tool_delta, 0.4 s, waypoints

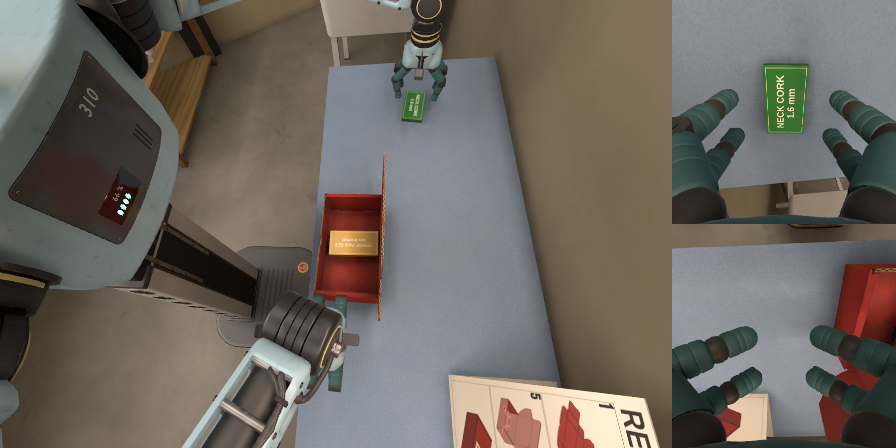R -75 552 22, 0 100 0, 8 0 100, 34, tips 19 -25 109, 19 25 110, -19 25 110, -19 -25 109. L 134 595 614, 1 100 0, -97 1 23, 71, tips 19 44 131, 19 -44 131, -19 -43 131, -19 43 131. Base. Camera 682, -11 91 39, 99 12 0

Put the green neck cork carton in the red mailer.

R500500500500500500501t500500500i500500500m500500501r500500500 L482501572499499500498t500499500i500501500m500500500r500499500 B500500500
